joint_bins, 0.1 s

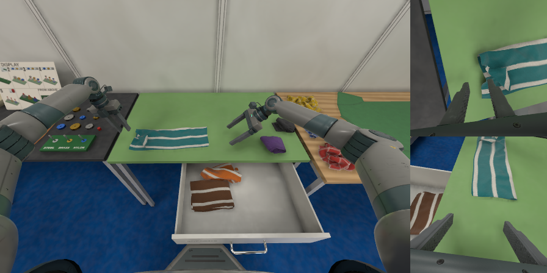R joints 65 38 -77 74 111 -62 -68, 689 -138 867, -1 67 -74, 100 1 0, 110. L joints 69 47 -68 63 86 -86 13, 708 437 887, 0 -20 -98, 0 -98 20, 40. Torso joints 746. Base. Head 0 48. Camera 136 1 1469, 67 0 -75, 0 -100 0

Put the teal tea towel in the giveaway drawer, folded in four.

128 128 128 128 128 128 128 220 127 126 128 137 124 130 151 80 128 128 128 128 128 128
